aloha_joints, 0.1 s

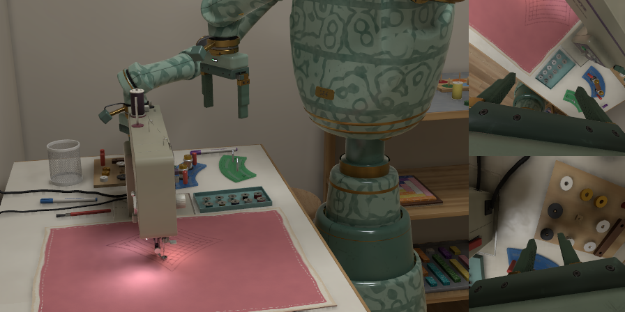R joints 25 35 -25 84 75 -111 51, 443 -350 53, -1 0 -100, 2 -100 0, 40. L joints 107 0 -116 90 -97 76 -117, 410 -43 252, 0 0 -100, 0 -100 0, 110. Torso joints 400. Base. Camera 1397 1222 696, -59 -74 -33, -78 63 -2
[1.871, 0.001, -2.024, 1.577, -1.698, 1.333, -2.049, 1.00, 0.430, 0.612, -0.431, 1.459, 1.315, -1.929, 0.885, 0.36, 0.400, 0.000, 0.000, 0.000]

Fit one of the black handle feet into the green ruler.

[1.870, 0.001, -2.024, 1.576, -1.698, 1.333, -2.050, 1.00, 0.425, 0.600, -0.436, 1.430, 1.277, -1.885, 0.853, 0.36, 0.400, 0.000, 0.000, 0.000]
